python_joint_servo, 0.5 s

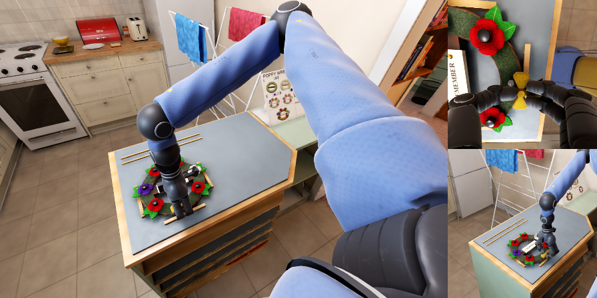R joints 104 30 -114 131 -69 0 10, 527 -87 59, -5 0 -100, -100 2 5, 13, tips 0 -20 158, 15 15 160, -15 16 160. Torso joints 662. Base. Camera 130 -45 684, 65 -35 -68, -48 -88 0
arm.servo_j([1.812, 0.516, -1.996, 2.286, -1.199, 0.005, 0.166])
arm.gripper.move(0.013)
arm.move_thumb(0.000, -0.020, 0.158)
arm.move_index(0.015, 0.015, 0.160)
arm.move_middle(-0.015, 0.016, 0.160)
torso.move(0.662)
base.move(0.000, 0.000, 0.000)

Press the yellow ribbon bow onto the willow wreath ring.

arm.servo_j([1.808, 0.527, -1.997, 2.269, -1.195, 0.010, 0.140])
arm.gripper.move(0.000)
arm.move_thumb(0.000, -0.014, 0.156)
arm.move_index(0.015, 0.009, 0.156)
arm.move_middle(-0.015, 0.009, 0.157)
base.move(0.000, 0.000, -0.001)
